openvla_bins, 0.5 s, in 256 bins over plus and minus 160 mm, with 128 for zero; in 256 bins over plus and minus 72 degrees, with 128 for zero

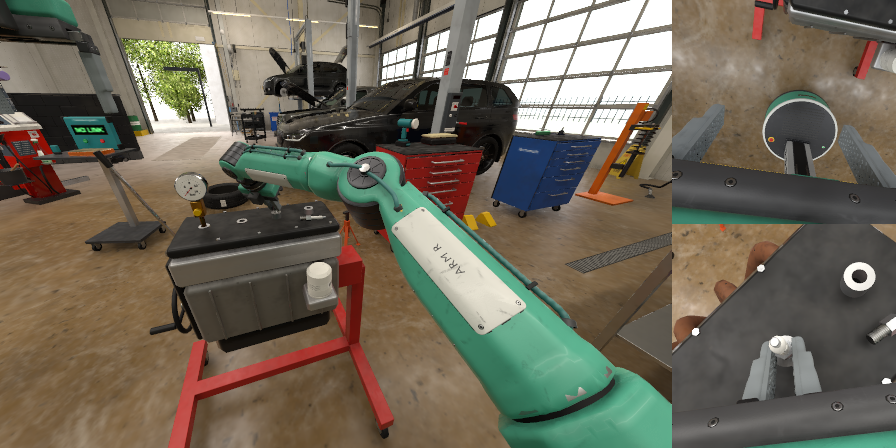R -201 -58 734, 18 47 87, 95 15 -27, 16. L -401 -171 321, 0 88 47, 95 -15 28, 110. Camera 336, 0 -88 -47

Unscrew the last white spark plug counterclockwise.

133 127 126 128 65 95 0 128 128 128 128 128 128 255
